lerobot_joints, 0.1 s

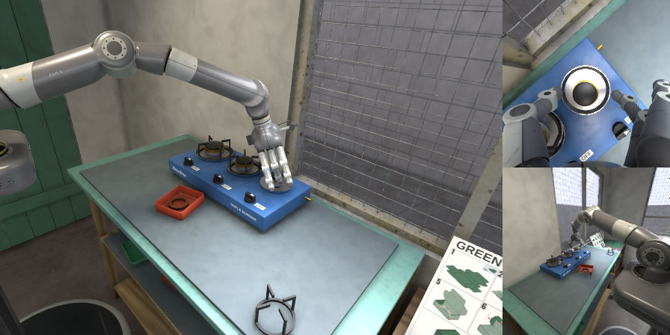R joints 6 66 -31 51 12 58 80, 835 -295 1013, 27 -21 -94, -57 -82 2, 90, tips 0 -56 177, 30 117 163, 0 58 179, -30 117 164. Torso joints 867. Base. Camera 193 -949 1515, 55 68 -48, 79 -61 5
{"j1.pos": 5.7, "j2.pos": 66.1, "j3.pos": -31.3, "j4.pos": 50.8, "j5.pos": 12.0, "j6.pos": 58.0, "j7.pos": 79.7, "grip.pos": 59, "thumb_x.pos": 0.0, "thumb_y.pos": -55.8, "thumb_z.pos": 177.0, "index_x.pos": 30.3, "index_y.pos": 117.0, "index_z.pos": 163.5, "middle_x.pos": 0.0, "middle_y.pos": 57.5, "middle_z.pos": 178.8, "ring_x.pos": -30.3, "ring_y.pos": 117.2, "ring_z.pos": 163.6, "t1.pos": 867.2, "forward.pos": 0.0, "left.pos": 0.0, "turn_left.pos": 0.0}

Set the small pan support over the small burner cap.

{"j1.pos": 5.7, "j2.pos": 65.3, "j3.pos": -31.4, "j4.pos": 50.8, "j5.pos": 11.6, "j6.pos": 58.8, "j7.pos": 79.4, "grip.pos": 69, "thumb_x.pos": 0.0, "thumb_y.pos": -65.2, "thumb_z.pos": 175.5, "index_x.pos": 30.3, "index_y.pos": 124.7, "index_z.pos": 156.9, "middle_x.pos": 0.0, "middle_y.pos": 62.2, "middle_z.pos": 178.1, "ring_x.pos": -30.3, "ring_y.pos": 124.3, "ring_z.pos": 157.2, "t1.pos": 867.2, "forward.pos": 0.0, "left.pos": 0.0, "turn_left.pos": 0.0}
